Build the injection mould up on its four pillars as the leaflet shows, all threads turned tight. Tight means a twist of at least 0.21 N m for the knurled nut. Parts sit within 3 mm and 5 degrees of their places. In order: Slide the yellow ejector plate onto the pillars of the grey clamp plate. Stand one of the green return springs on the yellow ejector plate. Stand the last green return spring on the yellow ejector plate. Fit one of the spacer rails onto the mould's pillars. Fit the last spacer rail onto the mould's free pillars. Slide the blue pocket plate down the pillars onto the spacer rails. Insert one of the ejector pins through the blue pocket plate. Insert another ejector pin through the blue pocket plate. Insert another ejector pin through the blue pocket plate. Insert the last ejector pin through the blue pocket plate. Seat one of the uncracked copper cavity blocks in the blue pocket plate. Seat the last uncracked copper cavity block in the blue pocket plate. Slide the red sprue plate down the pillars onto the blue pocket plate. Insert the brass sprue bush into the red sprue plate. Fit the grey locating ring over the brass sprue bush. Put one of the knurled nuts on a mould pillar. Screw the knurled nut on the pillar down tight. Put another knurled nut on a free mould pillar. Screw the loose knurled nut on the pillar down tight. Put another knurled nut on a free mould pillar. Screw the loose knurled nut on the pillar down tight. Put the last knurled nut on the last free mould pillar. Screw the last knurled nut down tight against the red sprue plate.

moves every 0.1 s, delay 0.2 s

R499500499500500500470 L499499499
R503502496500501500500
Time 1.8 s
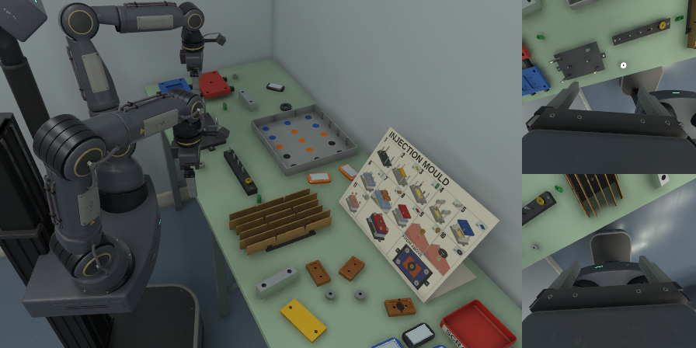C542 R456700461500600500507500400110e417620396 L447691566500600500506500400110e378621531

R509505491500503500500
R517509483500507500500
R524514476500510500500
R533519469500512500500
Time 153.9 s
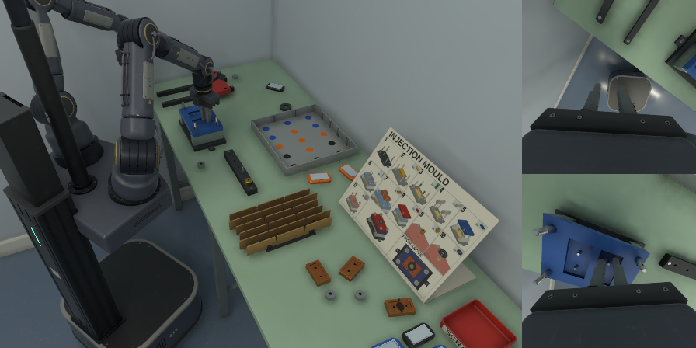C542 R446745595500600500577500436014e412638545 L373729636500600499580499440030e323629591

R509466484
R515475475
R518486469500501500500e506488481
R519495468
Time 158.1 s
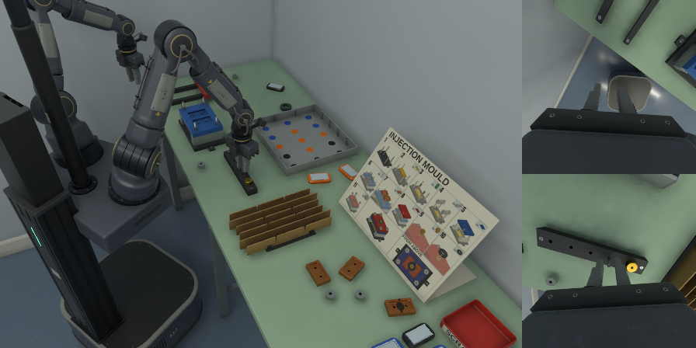C542 R484753533500600500573500432013e443629518 L373729636500600500580500440030e323629591

hold
hold
R499492499
R499482499
R498470500
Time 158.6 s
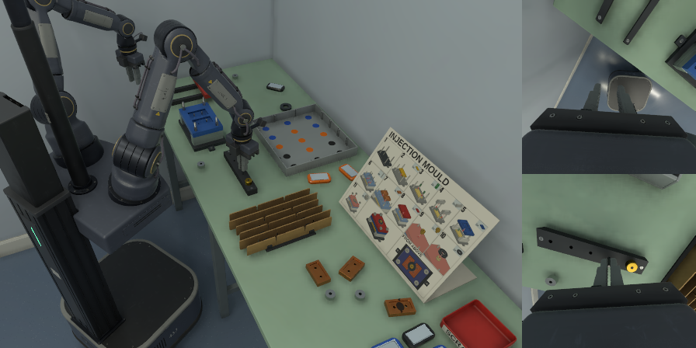C542 R484753533500600500573500432005e443629518 L373729636500600500580500440030e323629591

R497463503e476486484
R491460511e473487485
R484462520e474489487
R475469531499500500500e475493495
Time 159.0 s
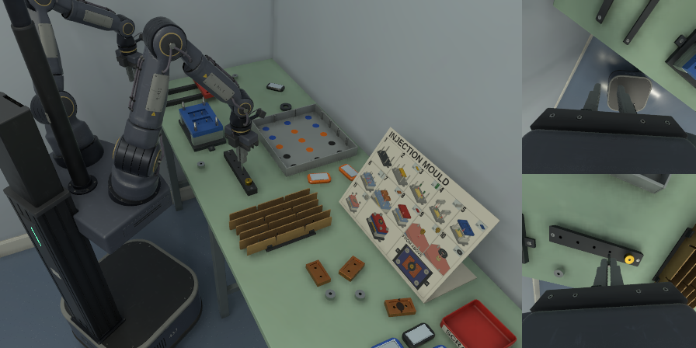C542 R483742533500600501573501432005e436624511 L373729636500600500580500440030e323629591

R469476541
R465481546
R464482546
R464483546
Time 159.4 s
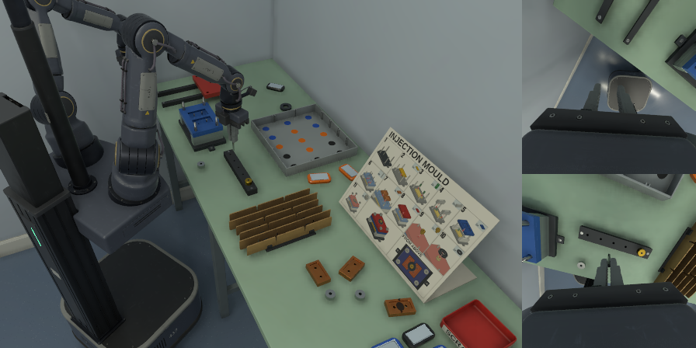C542 R474729545500600500573500432005e426621509 L373729636500600499580500440030e323629591

R464484546
R464487546e477506522
R465490544
R468494541
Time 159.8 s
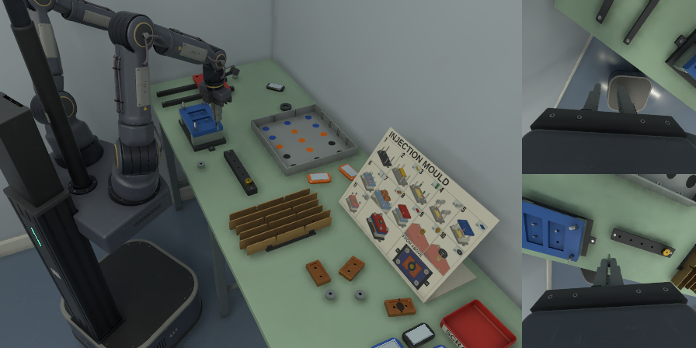C542 R459722566500600499573500432005e417621515 L373729636500600500580500440030e323629591

R473498534
R476506531
R478514528
R485524519
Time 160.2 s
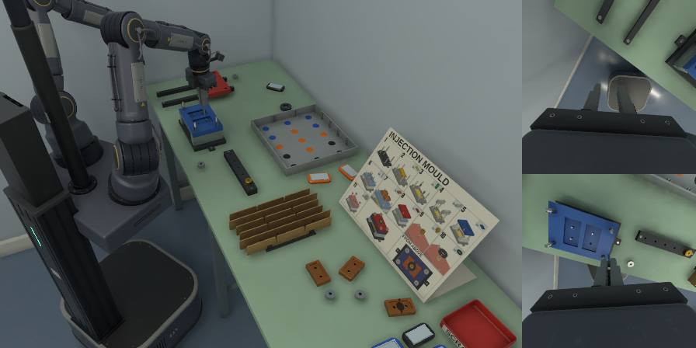C542 R446719583500600499573499432005e409625524 L372729636500600500580499440030e323629591

R491529510
R497526504
R500518500e498507511
R500510498
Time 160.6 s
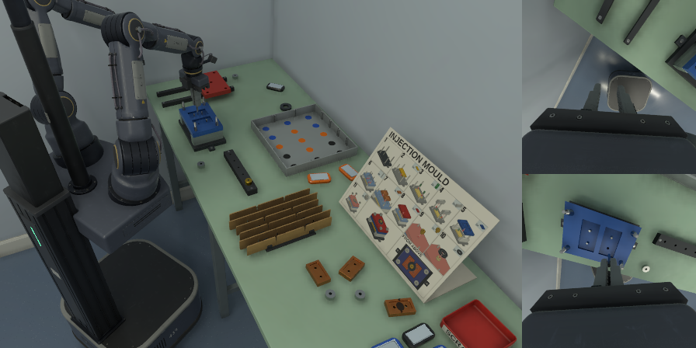C542 R439728592500600499573500432005e406630534 L372729636500600500580499440030e323629591

hold
hold
hold
hold
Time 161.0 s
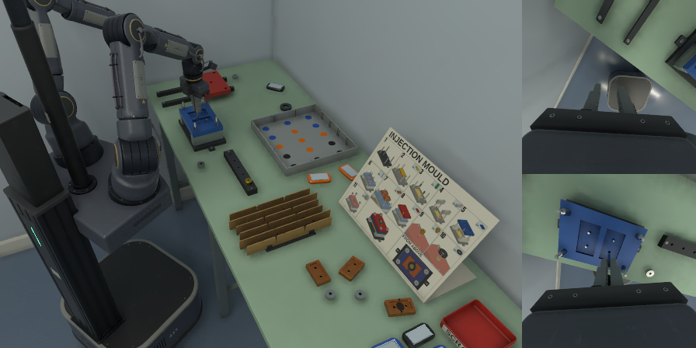C542 R439733592500600500573500432005e405632536 L372729636500600499580499440030e323629591

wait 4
R500505499
R501510499
R501512498
R500510498
R500506498
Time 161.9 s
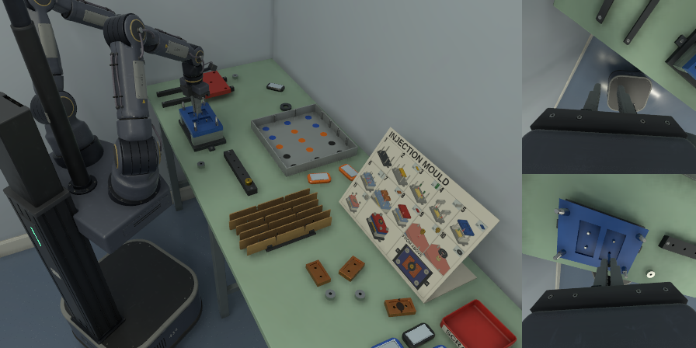C542 R439735593500600500573500432005e406632537 L372729636500600499580499440030e323629591

hold
hold
R500506499
R500512499
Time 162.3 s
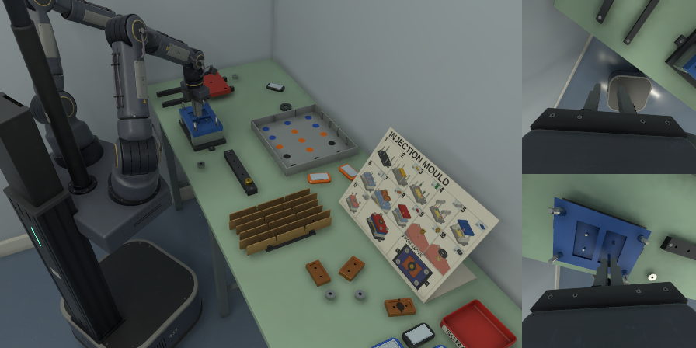C542 R439738592500600500573500432005e406633539 L372729636500600499580499440030e323629591

R500516499
R500516499
R500514499
R500511499
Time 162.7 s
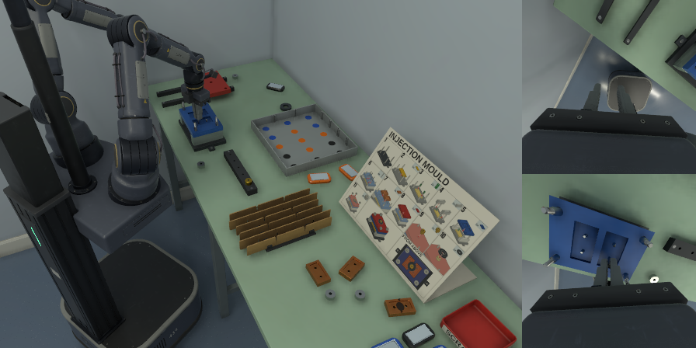C542 R439743592500600500573500432005e406635541 L372729636500600499580499440030e323629591

R500506499
hold
hold
hold
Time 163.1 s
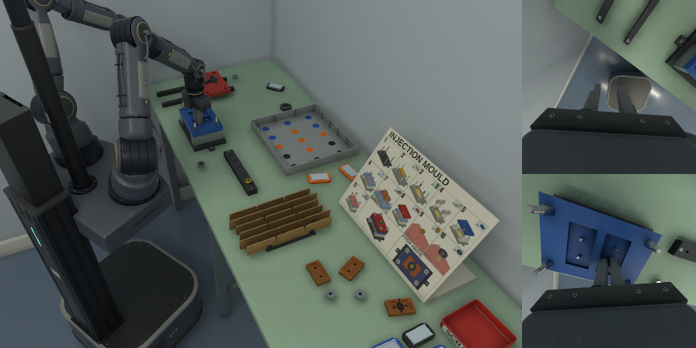C542 R439747593500600500573500432005e407637543 L372729636500600499580499440030e323629591

R500500498500500500510
R500500498500500500509
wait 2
R500498499
R500490499
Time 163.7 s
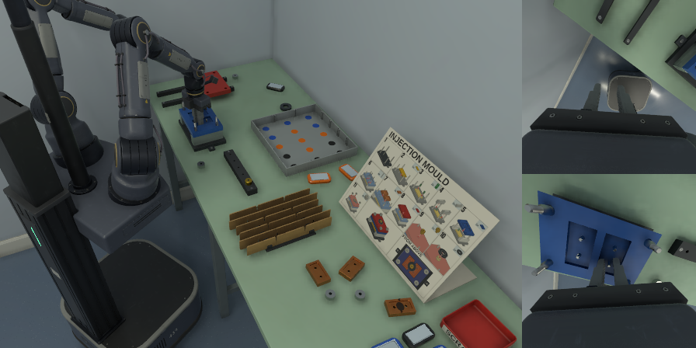C542 R439748592500600500573500432014e407637543 L372729636500600499580499440030e323629591

R501480499
R502468496
R505461491501501500540
R512466481501501500540e501483475
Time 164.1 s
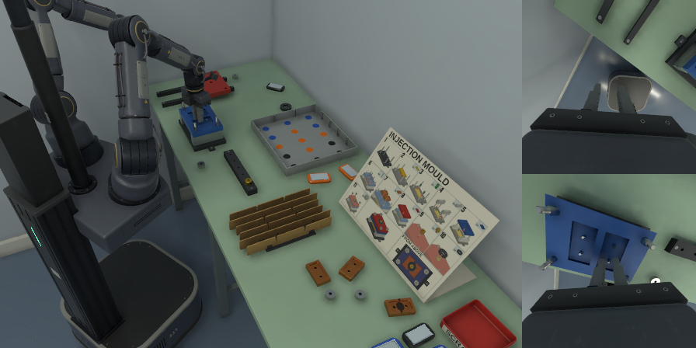C542 R439742592500600500574500432014e407635541 L372729636500600499580499440030e323629591

R519477470500502500540
R523489463499503500540
R527496458499503500540
R531500452500503500540
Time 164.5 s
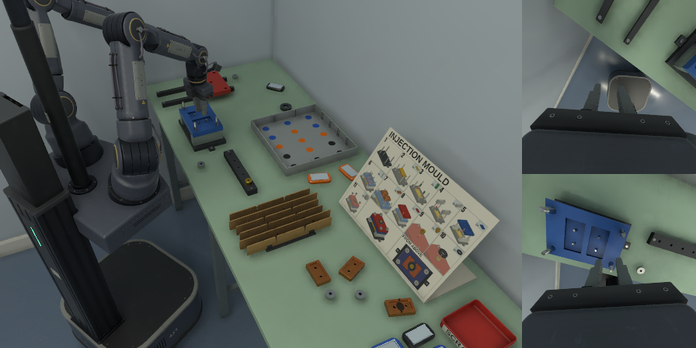C542 R445730583500600500572500431032e408628531 L372729636500600499580499440030e323629591

R534501447500504500532
R535502445500504499500
R536503443500504499500e520493475
R536504443500504500500e520495477
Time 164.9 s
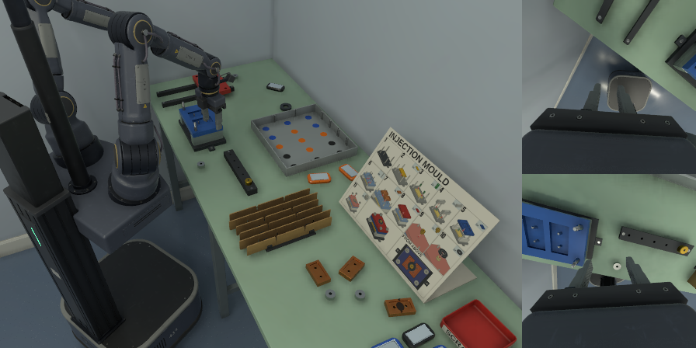C542 R458730563500600500568500427069e415623520 L373729636500600499580499440030e323629591

R537505442499504500500
R537505442499504500500
R537505443499504499500
R536505444500504499500
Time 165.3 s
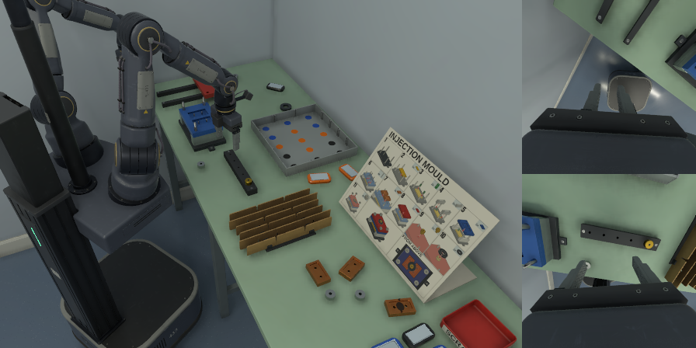C542 R473732540500600500564501423085e424620509 L373729636500600499580499440030e323629591

R537505443500504499500
R537504442500504500500
R537504443499504500500
R536505445499504499500e524509500
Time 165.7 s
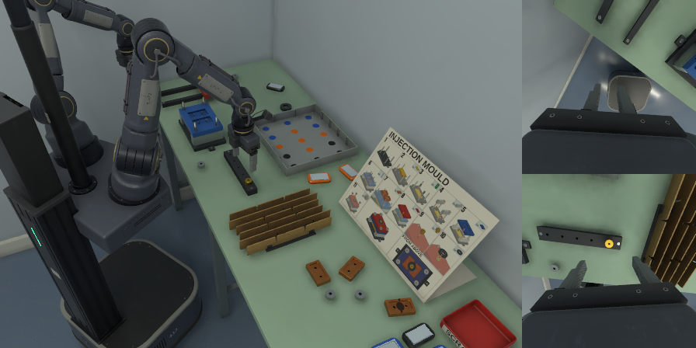C542 R488735516500600501560501420085e434621499 L373729636500600499580499440030e323629591

R536505445499504499500e527511503
R536505443500504500500e531514502
R536504443500504500500
R536505443500505499500
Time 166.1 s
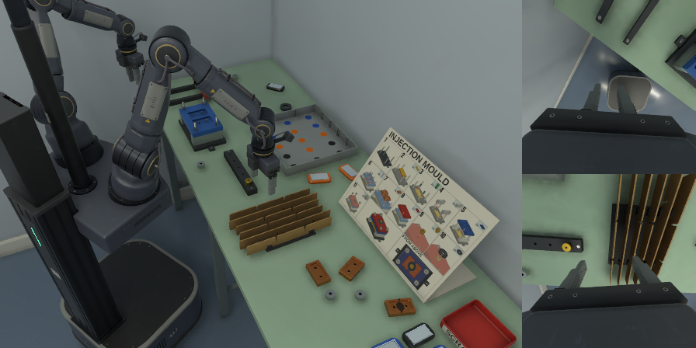C542 R503737493500600500555500417085e444624497 L373729636500600500580499440030e323629591

R536505443499505499500
R536505442499504499500
R535504444500504500500
R535504444500504500500
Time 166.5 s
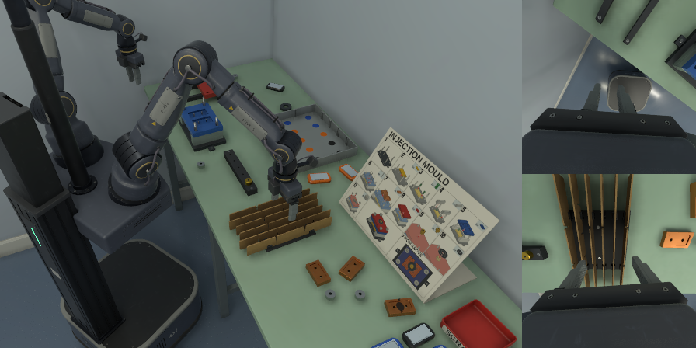C542 R518739469500600500550500413085e459632496 L373729636500600500580499440030e323629591

R535505444500504499500e536537481
R532505448500504499500
R527504456500503499500
R521505465500503499500
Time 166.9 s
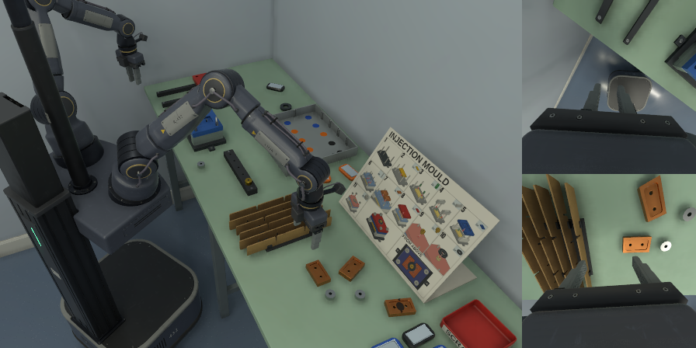C542 R533741446499600500545501411085e475646488 L373729636500600500580500440030e323629591

R514507476
R507510487
R503510494
R500507498
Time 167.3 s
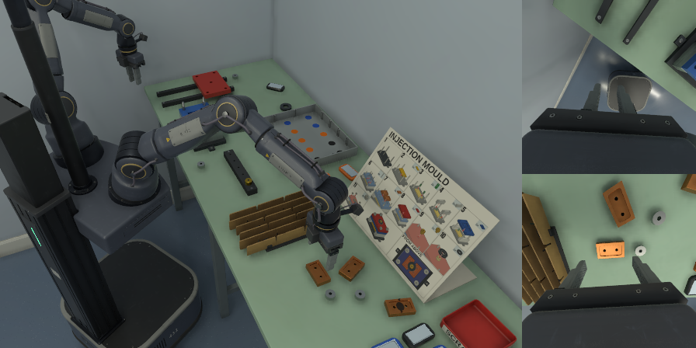C542 R541744433499600501542501409085e483659479 L373729636500600500580500440030e323629591

R500505500
hold
hold
hold
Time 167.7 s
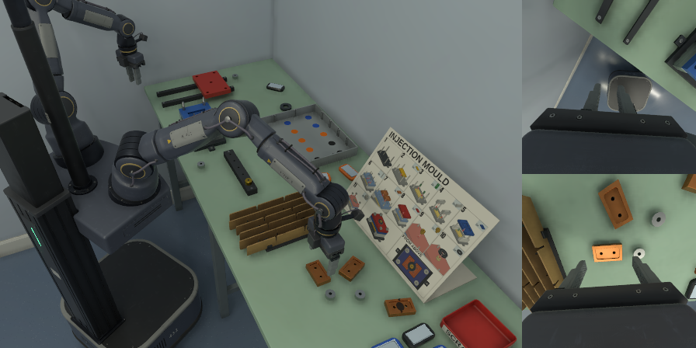C542 R542748432500600501542501409085e484662478 L373729636500600500580500440030e323629591

hold
hold
R498498500
R497498501
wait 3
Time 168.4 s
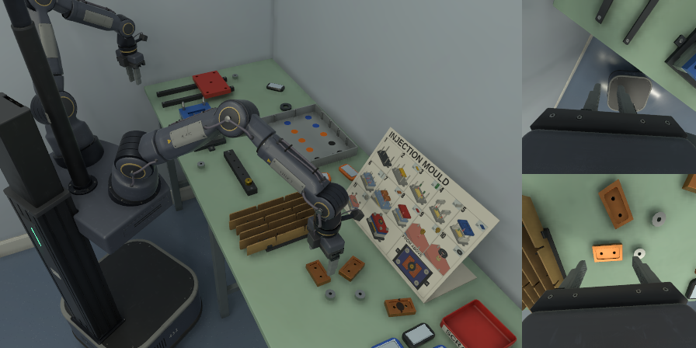C542 R541747432500600500542500409085e484661478 L373729636500600500580500440030e323629591

R498508500500501500500
R497518501
R497526501499501500500
R497528501
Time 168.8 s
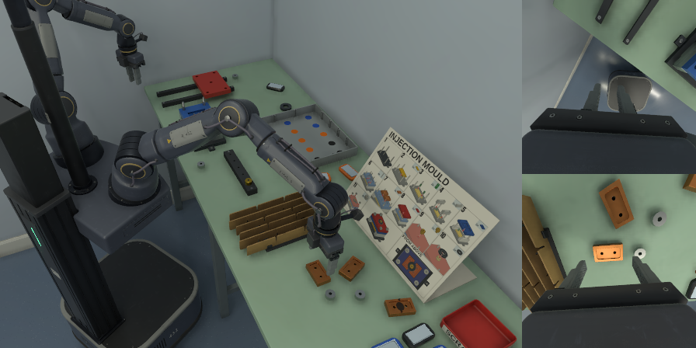C542 R541749432500600500542500409085e484662478 L373729636500600500580500440030e323629591

R497525500
R498520500
R499510500
hold
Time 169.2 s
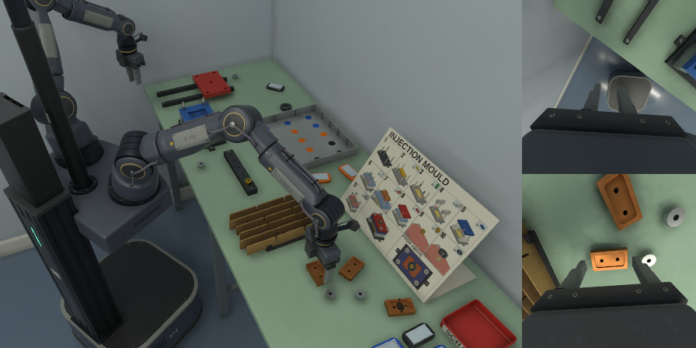C542 R540760433500600500541500409085e487666478 L373729636500600500580500440030e323629591

hold
R498499499500501500460
R499499499500501500460
R499499500500500500460
Re501501503
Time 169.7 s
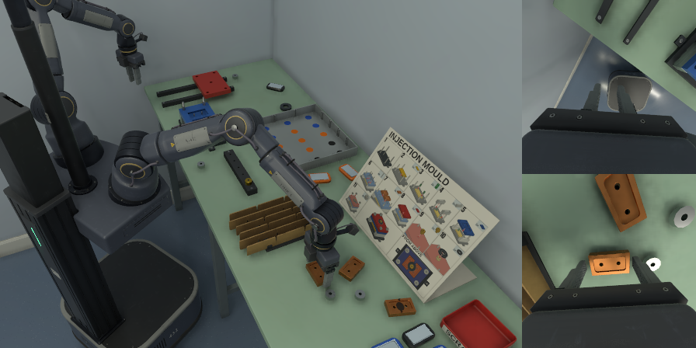C542 R540763433500600500540500409085e487668478 L373729636500600500580500440030e323629591

R499499500500500499460
R499499500500500500460
R499499500500500500490
R499499500500500500490
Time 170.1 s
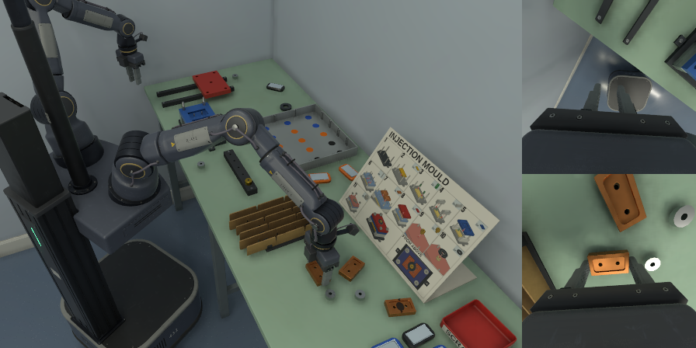C542 R540763433500600500540500408072e488668478 L373729636500600500580500440030e323628592

R499499500501500499490
hold
R499499500500500500500
hold
